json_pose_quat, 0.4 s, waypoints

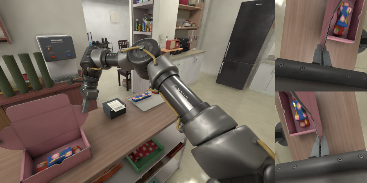R 677 -152 1027, 1 37 -93, 100 -3 0, 2. L 686 163 1019, -1 -40 -92, -100 4 0, 2. Base. Head -38 28. Camera 122 -56 1394, 70 -54 -47, -62 -79 0
{"right": {"position": [0.677, -0.152, 1.027], "rotation": [0.132, -0.703, -0.685, -0.136], "gripper": 0.002}, "left": {"position": [0.686, 0.163, 1.019], "rotation": [0.146, 0.680, -0.705, 0.143], "gripper": 0.002}, "base": [0.000, 0.000, 0.000], "head": [-0.663, 0.488]}

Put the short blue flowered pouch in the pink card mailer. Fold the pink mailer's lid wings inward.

{"right": {"position": [0.656, -0.147, 1.027], "rotation": [0.099, -0.842, -0.505, -0.161], "gripper": 0.000}, "left": {"position": [0.660, 0.158, 1.018], "rotation": [0.112, 0.822, -0.532, 0.171], "gripper": 0.000}}
